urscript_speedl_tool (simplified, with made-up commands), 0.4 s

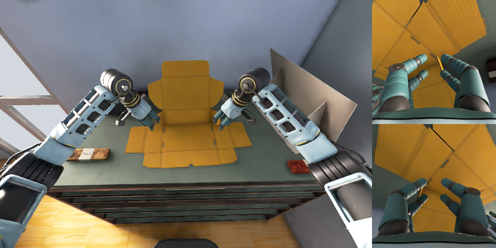R 148 451 415, -22 96 16, -75 -6 -66, 26, tips 19 -21 131, 19 21 131, -19 21 131, -19 -21 131. L -145 450 412, 24 96 18, -77 7 63, 25, tips 19 20 131, 19 -20 131, -19 -21 131, -19 21 131. Base. Head 0 48. Camera 1363, 0 74 67, 100 0 0

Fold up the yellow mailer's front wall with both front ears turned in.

right: speedl(in_tool([0.074, 0.023, 0.014, -0.20, -0.18, -1.48]), a=5)
right: rq_move(196)
right: set_thumb([0.000, 0.000, 0.000])
right: set_index([0.000, 0.000, 0.000])
right: set_middle([0.000, 0.000, 0.000])
right: set_ring([0.000, 0.000, 0.000])
left: speedl(in_tool([0.070, -0.043, 0.015, 0.18, -0.19, 1.42]), a=5)
left: rq_move(199)
left: set_thumb([0.000, 0.000, 0.000])
left: set_index([0.000, 0.000, 0.000])
left: set_middle([0.000, 0.000, 0.000])
left: set_ring([0.000, 0.000, 0.000])
set_base([0.000, 0.000, 0.000])
set_head([0.00, 0.00])
